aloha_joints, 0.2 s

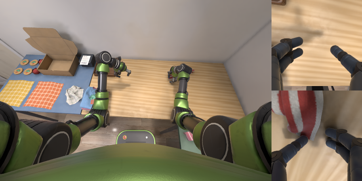R joints 15 18 79 24 -63 141, 630 -326 17, 1 0 -100, -94 -33 -1, 32, tips 0 -25 146, 12 24 146, -12 24 147. L joints -4 16 106 46 -103 108, 566 95 172, 17 -10 -98, -3 -100 9, 51, tips 0 34 146, 12 -33 146, -12 -33 147. Torso joints 643. Base. Head 0 63. Camera 97 0 829, 45 0 -89, 0 -100 0
[-0.074, 0.279, 1.853, 0.809, -1.802, 1.890, 0.40, 0.000, 0.034, 0.146, 0.012, -0.033, 0.146, -0.012, -0.033, 0.147, 0.263, 0.310, 1.374, 0.424, -1.103, 2.459, 0.25, 0.000, -0.025, 0.146, 0.012, 0.024, 0.146, -0.012, 0.024, 0.147, 0.643, 0.000, 0.000, 0.000, 0.001, 1.099]

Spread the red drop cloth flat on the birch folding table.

[-0.074, 0.279, 1.853, 0.809, -1.803, 1.890, 0.40, 0.000, 0.034, 0.146, 0.012, -0.034, 0.146, -0.012, -0.034, 0.147, 0.261, 0.316, 1.373, 0.419, -1.120, 2.463, 0.26, 0.000, -0.026, 0.145, 0.012, 0.024, 0.147, -0.012, 0.024, 0.147, 0.643, 0.000, 0.000, 0.000, 0.001, 1.099]
